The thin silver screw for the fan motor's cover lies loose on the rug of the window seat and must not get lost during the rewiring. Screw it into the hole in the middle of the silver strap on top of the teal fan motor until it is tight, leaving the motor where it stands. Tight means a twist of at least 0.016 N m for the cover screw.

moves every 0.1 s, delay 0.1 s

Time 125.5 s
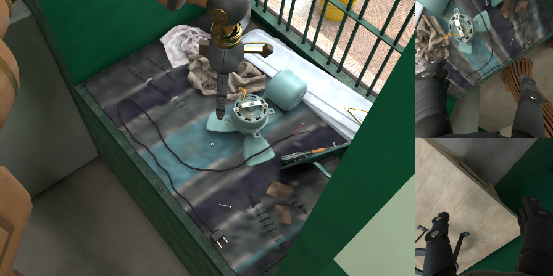C559 R528705207500600500512500599126t500425645i523574647m500574647r477574647e448676217 L509690401500600500488500401127t500576645i523426647m500426647r477426647e432604428

hold
Li500498499r500498499
Li500490495r500490495
Li500486493r500486493
Li500480489r500480489
Li500485491r500485491
Li500487491r500487491
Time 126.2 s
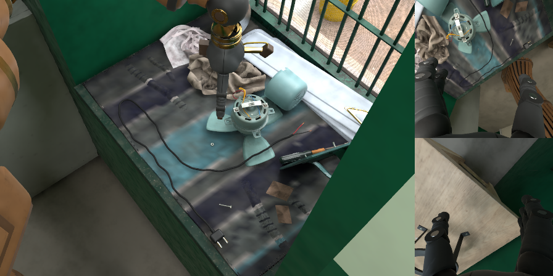C559 R528705207500600500512500599126t500425645i523574647m500574647r477574647e448676217 L509690401500600500488500401127t500576645i523409638m500426647r477409638e432604428

Li500491493r500491493
hold
Lt500499500m500501500
L499502498t500491500m500509500e494519499
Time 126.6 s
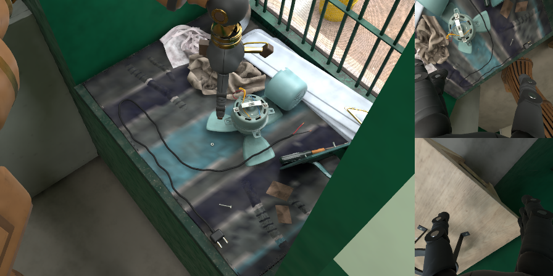C559 R528705207500600500512500599126t500425645i523574647m500574647r477574647e448676217 L509690401500600500488500401127t500576645i523399630m500426647r477399630e432604428

L500507494t500488500m500512500e488550495
L501512488t500489500m500511500
L501518483t500491499m500511499
R500499500 L502523478t500493500m500511500
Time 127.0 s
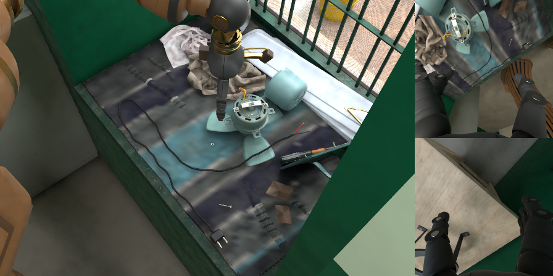C559 R528705207500600500512500599126t500425645i523574647m500574647r477574647e448676217 L509694397500600500488500401108t500564645i523398630m500439647r477398629e428629424

L502526475501499500500t500494500m500511500
L502527474t500494500m500512500
L502528475t500493500m500512496
L502530476t500492499m500512491
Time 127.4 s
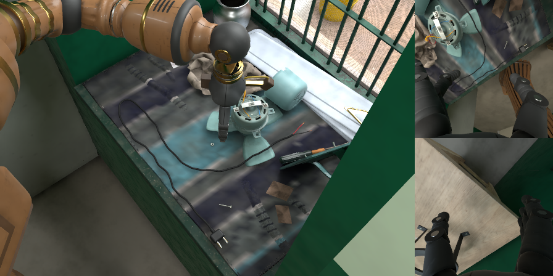C559 R528705207500600500512500599126t500425645i523574647m500574647r477574647e448676217 L510705386500600500489500401087t500557646i523398630m500453647r477398629e428655409

L501530477t500491500m500513485
L501530478t500491499m500511488
L502530479t500491495m500510492
L502531479t500491492m500510498
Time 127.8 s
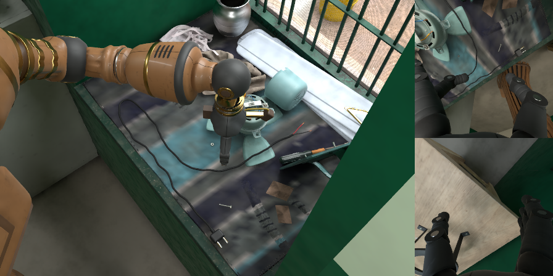C559 R528705207500600500512500599126t500425645i523574647m500574647r477574647e448676217 L511719376500600500489500401061t500548645i523398630m500469632r477398629e428670393

L501533480t500491489m500512499
L501533482t500488487m500510500
L501533484500501500500t500489491m500505500
L501534485500502499500t500491495m500503500
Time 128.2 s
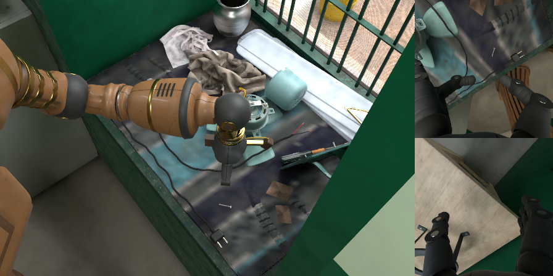C559 R528705207500600500512500599126t500425645i523574647m500574647r477574647e448676217 L512733368499600500489500401035t500534632i523398630m500481631r477398629e427679379

L501535486500503499500t500494499
L500535489500504500500t500495500
L501535491500504500500t500493500
L500534493500505499500t500494500
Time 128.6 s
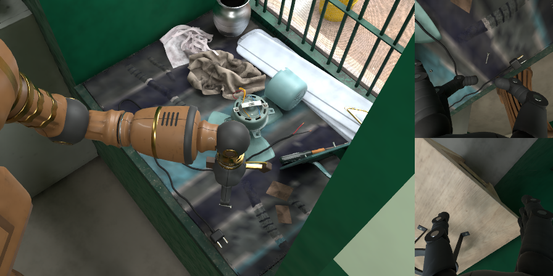C559 R528705207500600500512500599126t500425645i523574647m500574647r477574647e448676217 L512749363499600500484500401026t500526629i523398630m500483631r477398629e428683369

L499530495500506499500t500495500
L500523498500505500500t500495500
L500515499500503500500t500499499m500503499
L500508500500502499500t500496497i500502502m500509496r500502502
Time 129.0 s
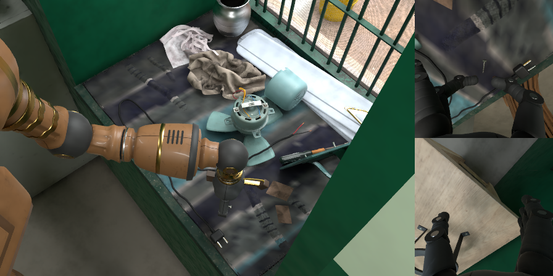C559 R528705207500600500512500599126t500425645i523574647m500574647r477574647e448676217 L512761361499600500476500403020t500520629i523398630m500483631r477398629e429684364

Lt500499499i500500499m500503499r500500499
Lt500499500m500497501
Li500498498r500498498
L500500500t500500501m500499502
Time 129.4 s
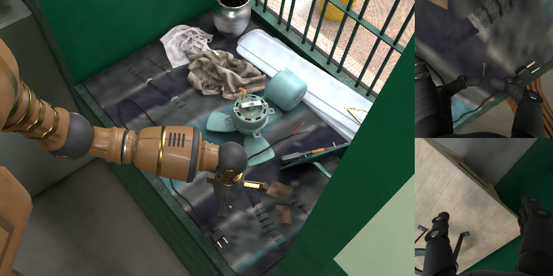C559 R528705207500600500512500599126t500425645i523574647m500574647r477574647e448676217 L512763361500600500475500403016t500519628i523401632m500486630r477401632e429684364

L500502500501500500500t500499500i500497497m500501500r500497497
L500506500503500500500t500495498i500499499m500508496r500499499
L500510500504500499500t500496500i500497497m500502500r500497497
L499513500504500499500t500495498i500498498m500507497r500498498
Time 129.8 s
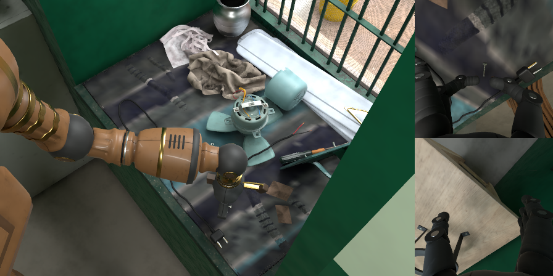C559 R528705207500600500512500599126t500425645i523574647m500574647r477574647e448676217 L512764361500600502475502403014t500518628i523401632m500487630r477401632e429685363

L499513500503500499500t500499501i500496497m500498502r500496497
L500513500t500497499i500498498m500505498r500498498
L500511500t500500501i500496496m500496502r500496496
L500508500i500498498r500498498
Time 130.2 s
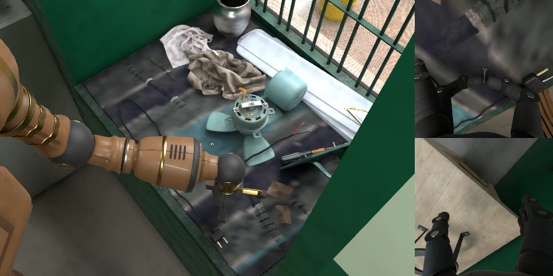C559 R528705207500600500512500599126t500425645i523574647m500574647r477574647e448676217 L512771361501600506475506403006t500514628i523400631m500491629r477400631e430685359

L500504500t500501501m500496502
hold
hold
hold
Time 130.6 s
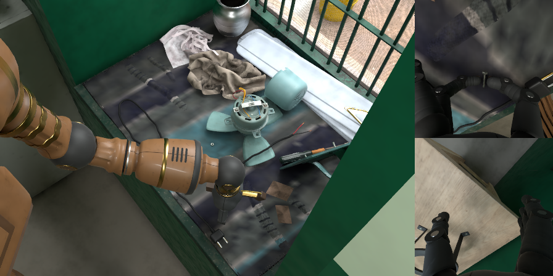C559 R528705207500600500512500599126t500425645i523574647m500574647r477574647e448676217 L512772361501600506475506403010t500514629i523398629m500487630r477398629e431685359

L500501501t500495500m500505500
hold
L500500500t500495500m500505500
Lt500496500m500505500
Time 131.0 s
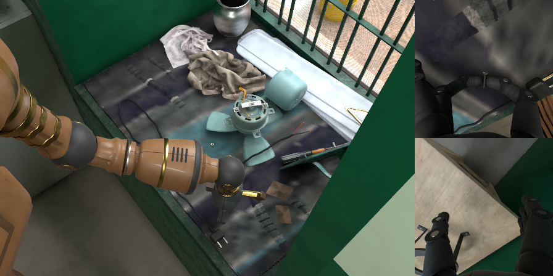C559 R528705207500600500512500599126t500425645i523574647m500574647r477574647e448676217 L512773361501600506475506403004t500512629i523398629m500490631r477398629e431685359

Lt500497500m500504500
Lt500496500
Lt500500499i500501501m500502498r500501501
Lt500499498i500506505m500505497r500506505
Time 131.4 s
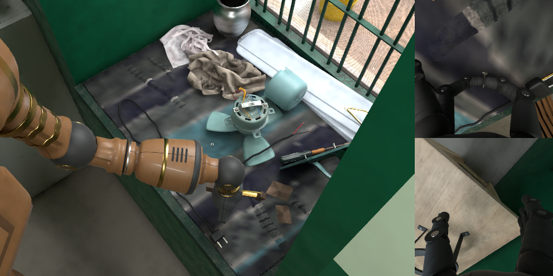C559 R528705207500600500512500599126t500425645i523574647m500574647r477574647e448676217 L512773361502600506475506403000t500508629i523398629m500494631r477398629e431685359

hold
Lt500497498i500506505m500505497r500506505
Li500506505r500506505
Li500507505r500507505
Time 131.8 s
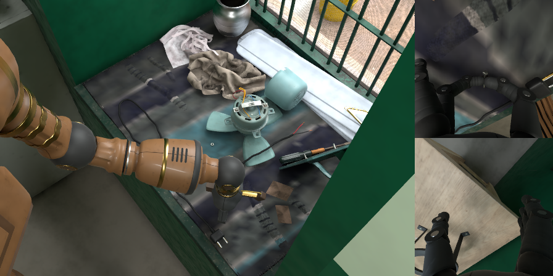C559 R528705207500600500512500599126t500425645i523574647m500574647r477574647e448676217 L512773361501600506475506403000t500509629i523403634m500495630r477403634e431685359

Li500507505r500507505
hold
Li500505503r500505503
hold
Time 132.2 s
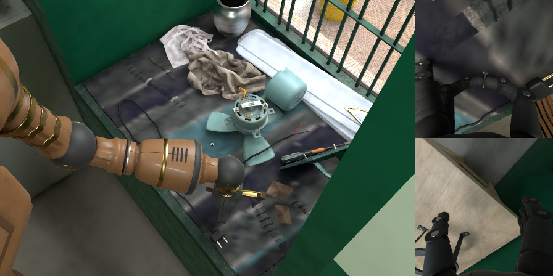C559 R528705207500600500512500599126t500425645i523574647m500574647r477574647e448676217 L512773361502600506475506403000t500509629i523409638m500495630r477409638e431685359

L499499500
L499497499i500505503r500505503
L500496500
L500494500
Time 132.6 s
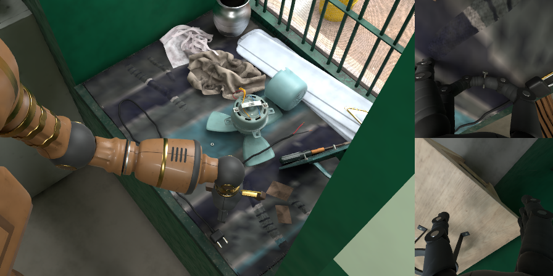C559 R528705207500600500512500599126t500425645i523574647m500574647r477574647e448676217 L512772361502600506475506403000t500509629i523413641m500495630r477413641e430685359

L500492500
L500491500i500502501r500502501
L500490500
L500490500
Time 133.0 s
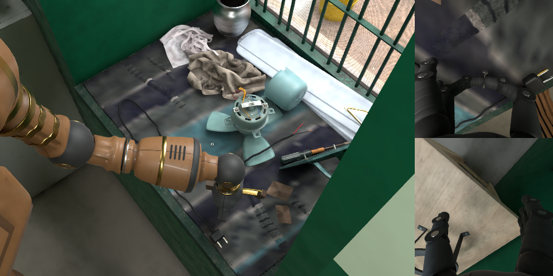C559 R528705207500600500512500599126t500425645i523574647m500574647r477574647e448676217 L512769361502600506475506403000t500509629i523415642m500495630r477415642e429685360

L500491500
L499494500i500502501m500504498r500502501
hold
hold
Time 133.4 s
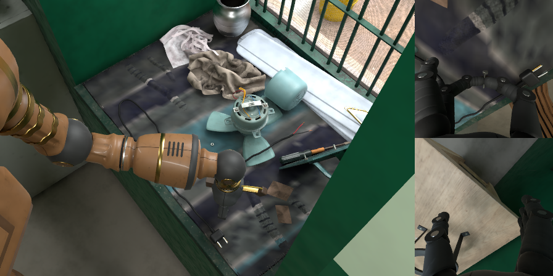C559 R528705207500600500512500599126t500425645i523574647m500574647r477574647e448676217 L512765361502600506475506403000t500509629i523416643m500495630r477417643e428685361

hold
hold
L501493500501506500500
L501486500501513501500
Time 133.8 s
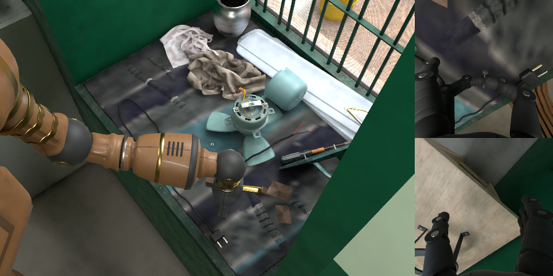C559 R528705207500600500512500599126t500425645i523574647m500574647r477574647e448676217 L512765361501600506474506404000t500509629i523418643m500494630r477418643e428685361

L500478501501521502500
L500472502502529502500
L501466505504538504500
L501463507506544506500
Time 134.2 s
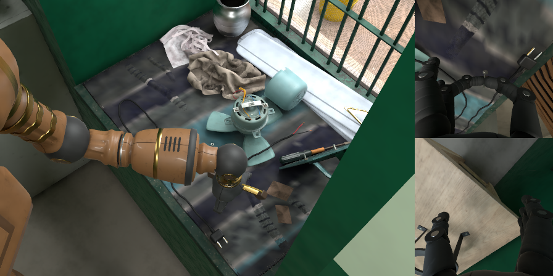C559 R528705207500600500512500599126t500425645i523574647m500574647r477574647e448676217 L512756361502600508446507416000t500509629i523418643m500494630r477418643e427685363

L503463509507546507500
L504466511509546508500
L504469513510545510500
L504472514512543512500
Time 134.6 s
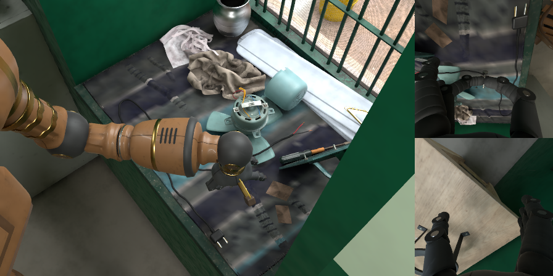C559 R528705207500600500512500599126t500425645i523574647m500574647r477574647e448676217 L514739366501598520402505479000t500509629i523418643m500494630r477418643e428684365

L505475516513541513500
L505478516513540515500
L506481517514539517500
L506483518515537518500
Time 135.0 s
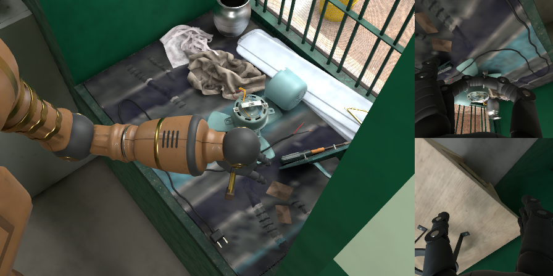C559 R528705207500600500512500599126t500425645i523574647m500574647r477574647e448676217 L516729373499593536406487532000t500509629i523418643m500494630r477418643e431684363

L506486519515535519500
L506488520516533521500
L506490521516532522500
L506491521516530523500
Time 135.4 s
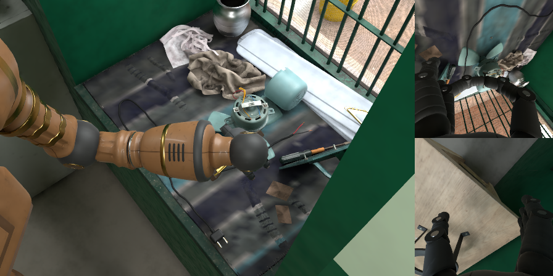C559 R528705207500600500512500599126t500425645i523574647m500574647r477574647e448676217 L519722383499580560450448569000t500509629i523418643m500495630r477418643e435685358

L506493521517528525500
L506494521517527526500
L507496522517526527500
L507497523518524527500
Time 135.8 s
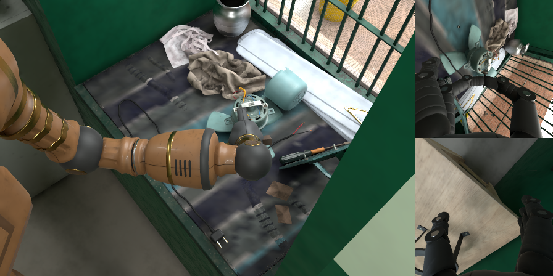C559 R528705207500600500512500599126t500425645i523574647m500574647r477574647e448676217 L521719392500565576498424565000t500509629i523418643m500495630r477418643e436685356

L506499523518522528500
L505501524518521530500
L506502524518520530500
L506503524519518530500
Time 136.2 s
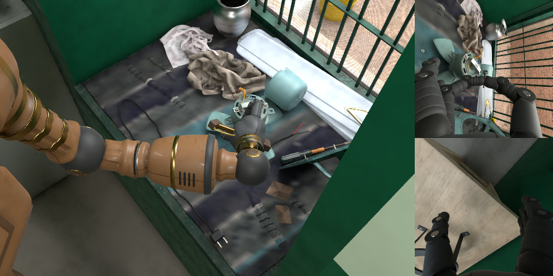C559 R528705207500600500512500599126t500425645i523574647m500574647r477574647e448676217 L525718404506540591556423530000t500509629i523418643m500495630r477418643e436685357

L506505524520516531500
L506507524520515532500
L506510523519513531500
L505512522518511530500
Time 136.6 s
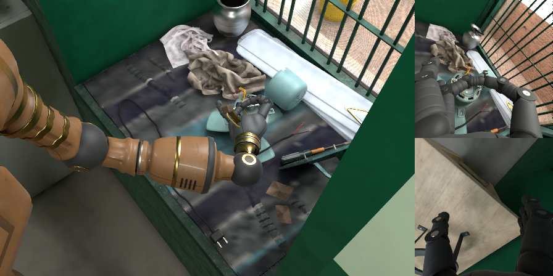C559 R528705207500600500512500599126t500425645i523574647m500574647r477574647e448676217 L528720413514519597587450497000t500509629i523418643m500495630r477418643e437684358

L504514518516509526500
L503516514513507521500
L502516509509504514500
L501513505505502508500
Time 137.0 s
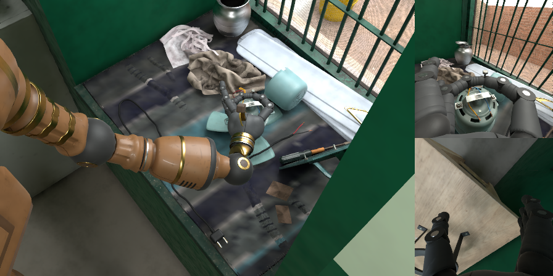C559 R528705207500600500512500599126t500425645i523574647m500574647r477574647e448676217 L530726421523502597597492477000t500509629i523418643m500495630r477418643e442682359

L500507501
L500502500500500501500
L499500500
L499500500499500500500
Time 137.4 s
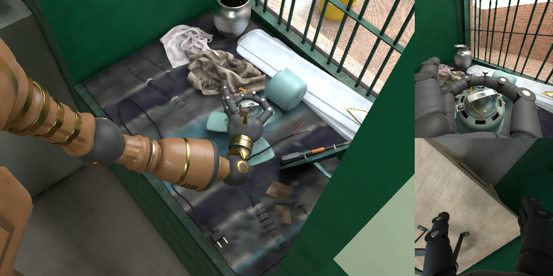C559 R528705207500600500512500599126t500425645i523574647m500574647r477574647e448676217 L531729423525499597597500475000t500509629i523418643m500495630r477418643e445681359

hold
hold
L500501500
L499503500
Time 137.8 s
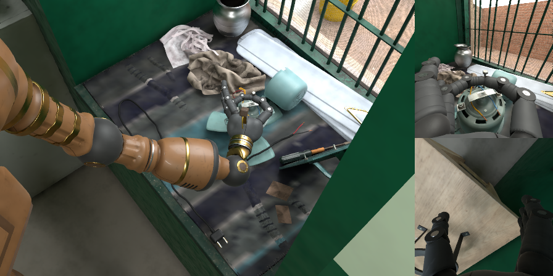C559 R528705207500600500512500599126t500425645i523574647m500574647r477574647e448676217 L530730423525500597597500475000t500509629i523418643m500495630r477418643e445681359

L499504500
L499504500
L499505500
L499505500
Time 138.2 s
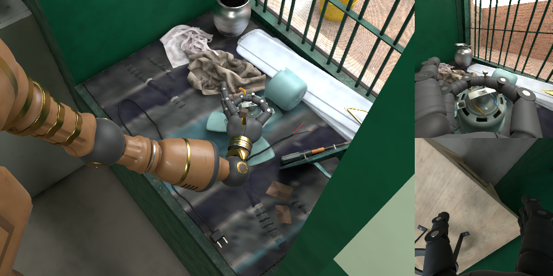C559 R528705207500600500512500599126t500425645i523574647m500574647r477574647e448676217 L530732423525500597597500475000t500509629i523418643m500495630r477418643e447681358

L500504500
L500504500
L500503500
L500502501
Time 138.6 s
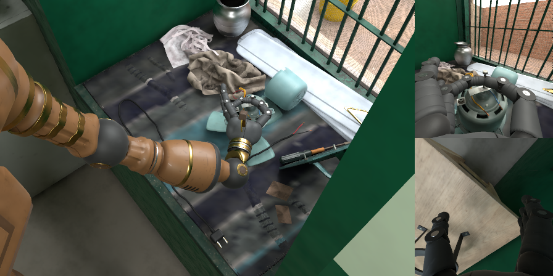C559 R528705207500600500512500599126t500425645i523574647m500574647r477574647e448676217 L530733423525500597597500475000t500509629i523418643m500495630r477418643e448680357

hold
hold
hold
hold
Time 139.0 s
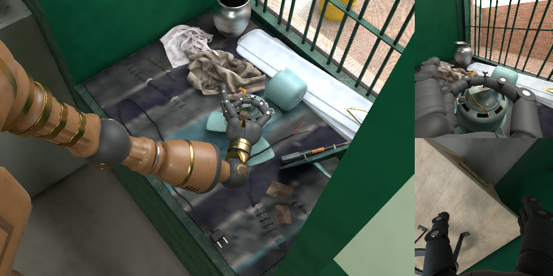C559 R528705207500600500512500599126t500425645i523574647m500574647r477574647e448676217 L530734423525500597597500475000t500509629i523418643m500494630r477418643e449680357

Lm500503499
Lt500499500m500501500
L500500500t500501500m500499500
Lt500503500m500498500
